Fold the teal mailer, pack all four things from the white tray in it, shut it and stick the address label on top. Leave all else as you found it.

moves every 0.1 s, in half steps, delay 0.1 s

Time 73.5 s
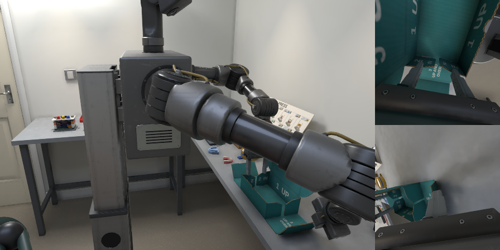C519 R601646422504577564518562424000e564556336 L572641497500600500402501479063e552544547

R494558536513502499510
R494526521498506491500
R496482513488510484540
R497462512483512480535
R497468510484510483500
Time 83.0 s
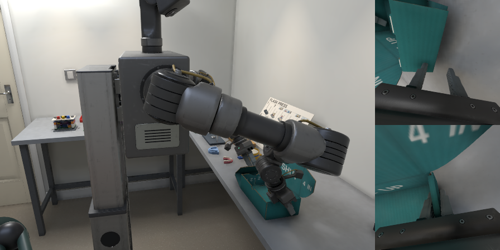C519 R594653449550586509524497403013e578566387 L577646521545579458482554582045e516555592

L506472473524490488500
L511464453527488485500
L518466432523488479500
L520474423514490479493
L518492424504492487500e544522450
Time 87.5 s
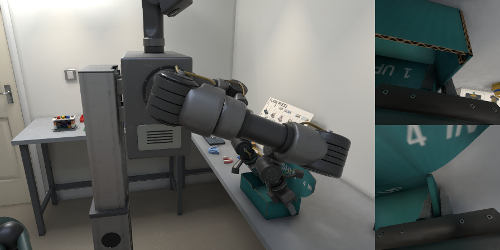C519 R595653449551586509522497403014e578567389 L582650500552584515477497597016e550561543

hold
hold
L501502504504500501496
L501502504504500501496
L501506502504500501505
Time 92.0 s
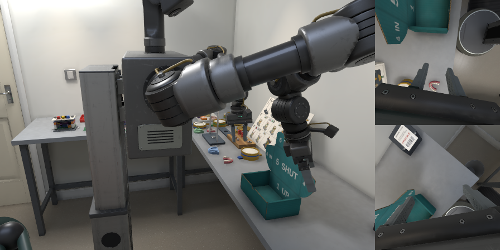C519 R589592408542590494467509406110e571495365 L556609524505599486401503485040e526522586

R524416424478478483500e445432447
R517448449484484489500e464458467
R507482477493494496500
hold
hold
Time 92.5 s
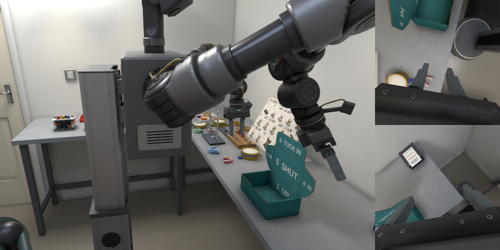C519 R593581398550586490478501402110e563484357 L555607526503599484402500480040e523521589

hold
hold
hold
R495502496 L495500496
R495502496 L495500496
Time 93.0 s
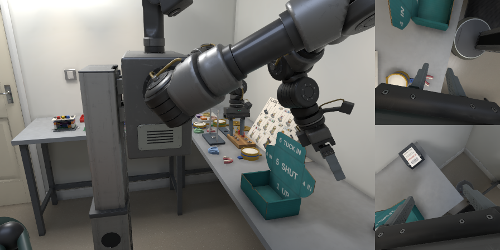C519 R593581398550586489478501402110e563484358 L554608526503599484402500480040e523521589

R494500498
L496500499
hold
hold
hold
B500500504
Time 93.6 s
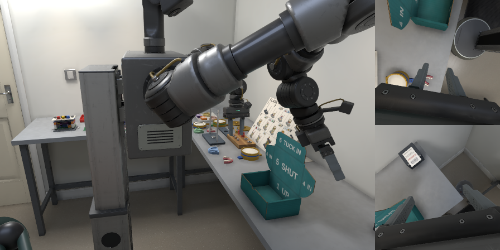C519 R593581398550586489478501402110e563484358 L554607526503599484402500480040e523521589

B500500511
B500500520
B500500528
R497502503 L495502503 B500500536
R497502503 B500500543
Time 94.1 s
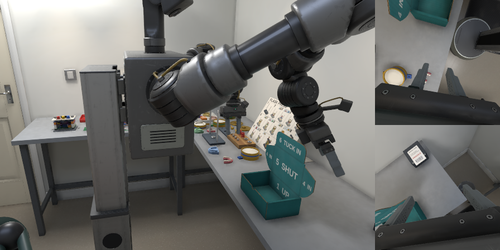C519 R596581407551586493485501401110e570484366 L549607532504599484404500473040e511521594

B500500549
B500500555
B500500562
R496500501 L496500499 B500500568
B500500571
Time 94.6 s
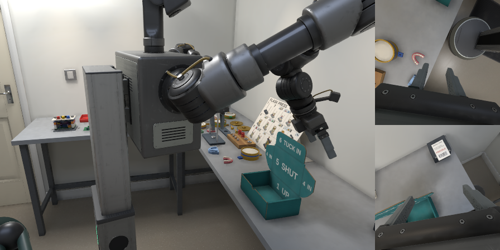C519 R602581436551586503505501400110e585484393 L530607549507599485411500454040e479521602

B500500576
B500500578
B500500581
B500500583
B500500584
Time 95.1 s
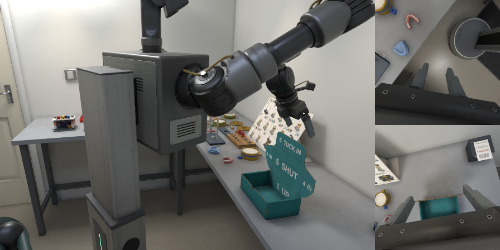C519 R599581478548586518534501406110e596484433 L498607566511599488428500431040e433521601

B500500583
B500500583
B500500582
B500500580
B500500577
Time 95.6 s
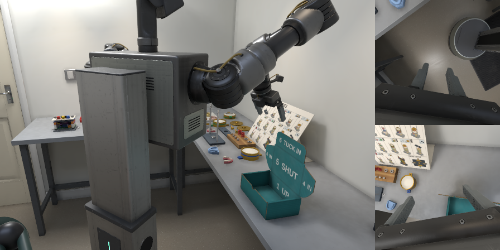C519 R584581520540586531561501421110e595484475 L460607572514599492453500412040e388521586

B500500572
B500500567
B500500563
B500500557
B500500551
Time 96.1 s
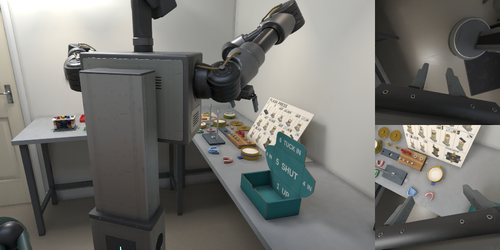C519 R564581547532586540578501437110e587484502 L432607569516599495474500403040e362521569

B500501544
R501502496 B500501536
B500500530
L503500497 B499500523
L503500497 B499500514
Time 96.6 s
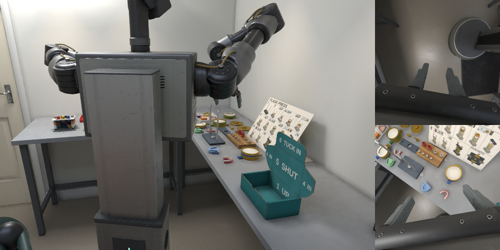C519 R547581563525586544587501450110e576484523 L413607564517599498490500400040e343521551

R502500494 L503500497
B504500500
B510500500
R500504500 B517500501
B523500502
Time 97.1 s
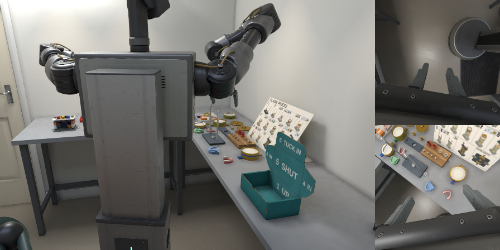C519 R545580565524586545588501452110e576484526 L411607564517599499492500400040e342521552

B530500504
B536500504
B542500504
B547500504
B552500505
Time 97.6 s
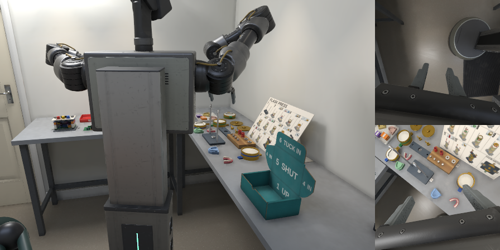C519 R545580586523586546588501453110e576484550 L411607582517599499494500400040e342521572

B557500506
B560500508
B564501508
B566501509
B569501508
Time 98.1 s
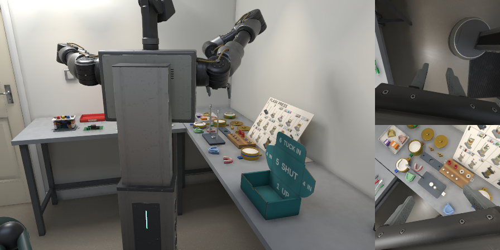C519 R543581620522586546590501456110e575484586 L409607613517599499497500400040e341521601

B572500507
B572500507
B573501509
B572501510
B572501508
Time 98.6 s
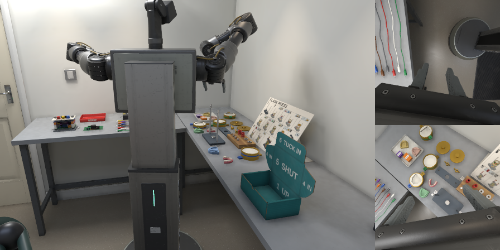C519 R541581661520586547591501459110e574485629 L407607650516599500500500400040e340521636

B571500507
B569501508
B565501508
B563501508
B559500505
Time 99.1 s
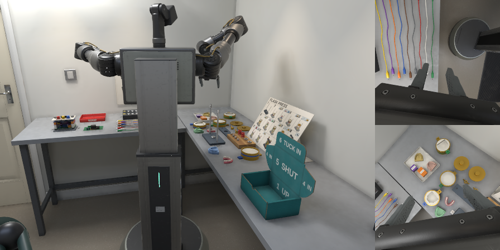C519 R536581700519586547592501461110e571485669 L403607685517599500503500400040e337521669

B556500506
B550500506
B545500506
B540500505
B534500505
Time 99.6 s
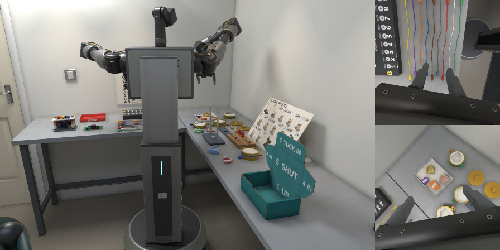C519 R533581728518586548593501463110e569485693 L401608710517599500505500400040e335521689

B528500504
B521500503
B515500502
B508500501
hold
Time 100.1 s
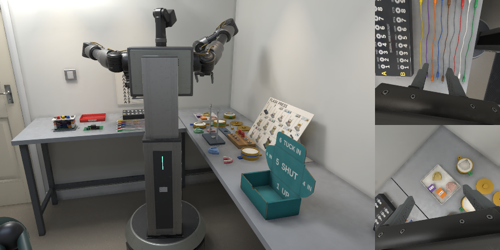C519 R531581743518586548593501464110e567485709 L399608723517599500506499400040e333521702

hold
R504540499
R508584502
R511612505498502499500
R512610508e493586546
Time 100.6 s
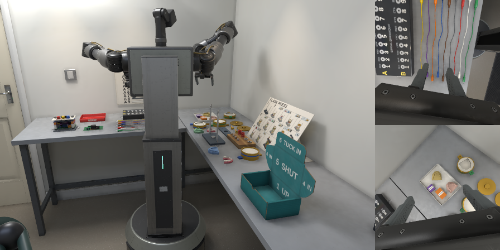C519 R532591743518586548593501464110e566496716 L398607723517599501506500400040e333521702

R512606503e495588538
R511604499500500500500e499592531
R511606499
R510600501499502502500e519604512
R508566502e522578502
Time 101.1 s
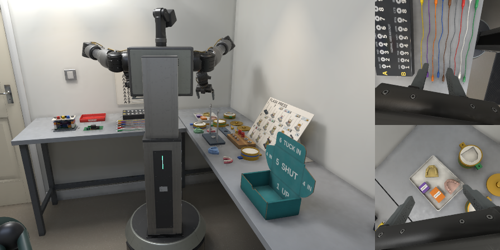C519 R534616744519586547593500463110e565515722 L398607723517599501506500400040e333521702

R504526501500500500500e513534498
Re504508499
hold
hold
hold
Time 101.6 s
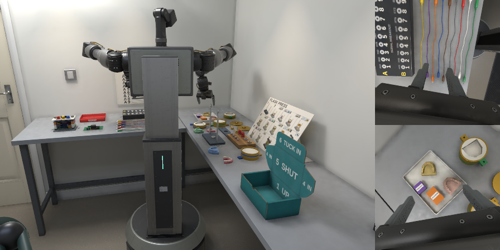C519 R535624744519586547593500463110e568525723 L398607723517599501506500400040e333521702

hold
hold
R499498502
R498498506
hold
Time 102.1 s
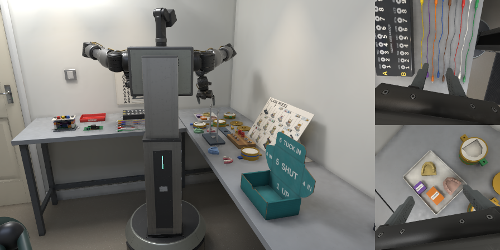C519 R535624744519586547593500463110e568525722 L399607723517599501506500400040e333521702

hold
hold
hold
R500508500491522510466
R498520501484544520500
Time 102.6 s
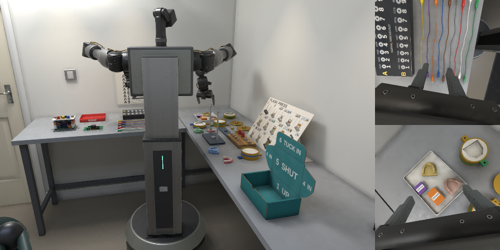C519 R535624745519587546592500462110e569525722 L399607723517599501506500400040e333521702

R497526503481556524500
R495526503481556524500
R495524503480556525500e510508495
R495524503480556525500e515512492
R495524503480556525500
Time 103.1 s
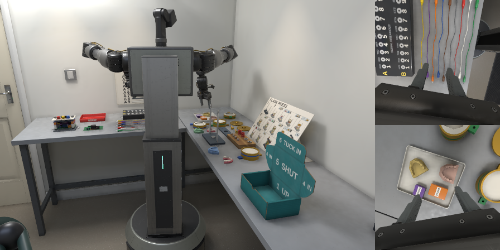C519 R534632746515597519559507420076e571528721 L398608723517599501506500400040e333522702

R493522502480556525500
R493524502480556525500
R491522504481552522500
R495514503487532515500
hold
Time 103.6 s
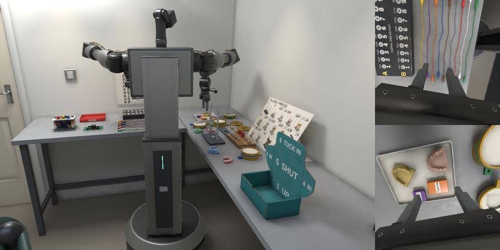C519 R532637747500600500519500402076e575534719 L399607723517599501506500400040e333522702

R500500500500502500500
hold
R498500499500500500500
R498522499500498500500
R498562501500494500500
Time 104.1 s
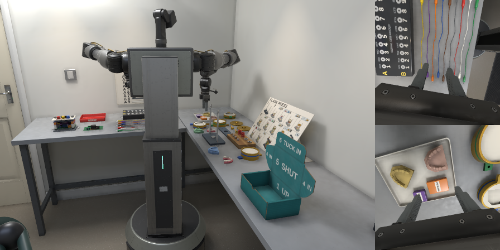C519 R532637747500600500518500402076e575534719 L398608723517599501506500400040e333522702

R498586501e473552513
R499582502500496500500
R499558502
R501540498
R500520500
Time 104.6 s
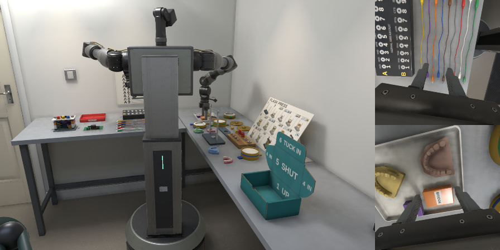C519 R532655747500600499521499402076e571546721 L399608723517599501506500400040e333521702

R500508500
hold
hold
R500500500500500500496
hold
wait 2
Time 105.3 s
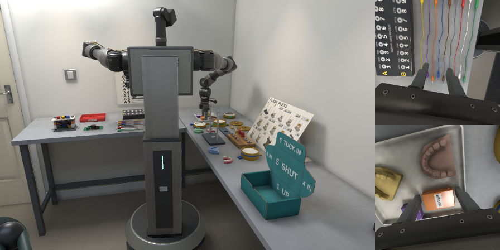C519 R532656747500600500521500402076e570547721 L399607723517599501506500400040e333521702

R501498498500500500496
hold
R500500500500500500496
hold
R500500500500500500496
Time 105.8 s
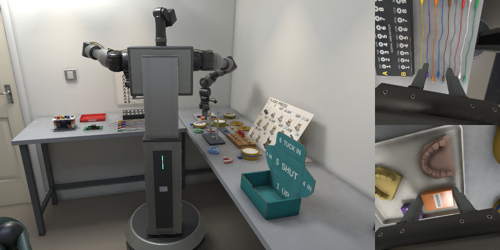C519 R532656747500600500521500402064e571547721 L399607723517599501506500400040e333521702

hold
R500500500
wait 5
R500492500
R500480500
R500454500
R500422500
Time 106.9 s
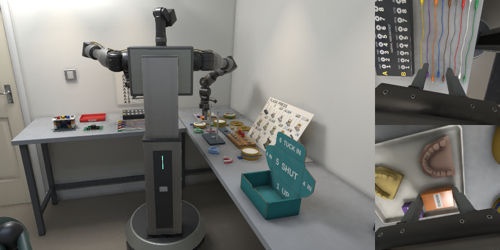C519 R532654747500600500521500402064e572544720 L399608723517599501506500400040e333521702

R500422500
R501454498
hold
hold
hold
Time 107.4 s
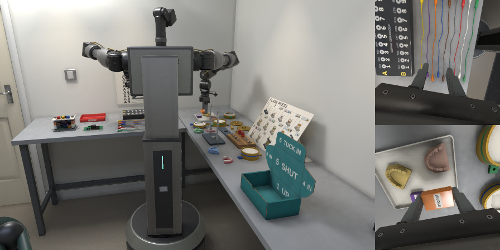C519 R532642747500600500521500402064e574538720 L398607723517599501506500400040e333521702

hold
hold
R499498498
hold
R498500499
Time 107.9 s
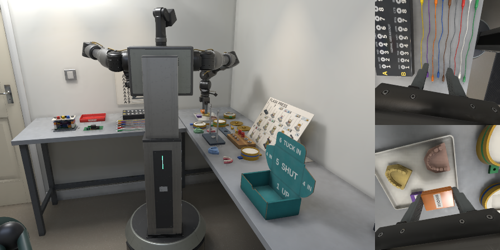C519 R532642747500600500521500402064e574538720 L399607723517599501506500400040e333521702

hold
hold
hold
R505452489500486500500e514458494 L465500477
R511404478500470500500 L430500455
R511376470501462498500 L408500438
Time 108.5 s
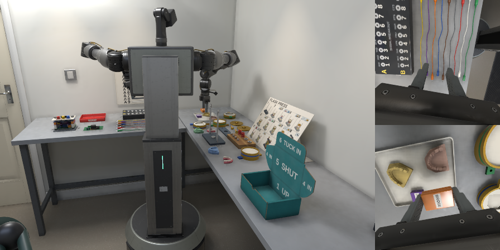C519 R533636746500600500527500404064e575535719 L395608721516599500506499400040e331521700

R509374467501460498500 L406500435
R511376470500460500500 L408500438
R514378473500460500500e528418460 L410500443
R516380473498460499500e524420459 L412500443500500500500
R514386473498462499500e516420459 L418502445
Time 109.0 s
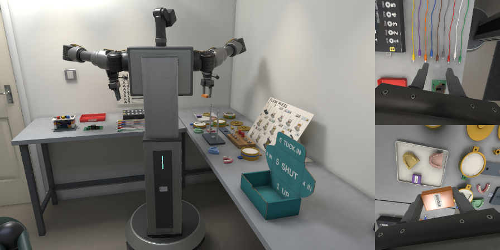C519 R536602738500600501561501421064e585511709 L369608704517599501506500400040e309526670

R508424479498476499500e508444471 L445502461
hold
hold
L504500507
R503502503500500500500
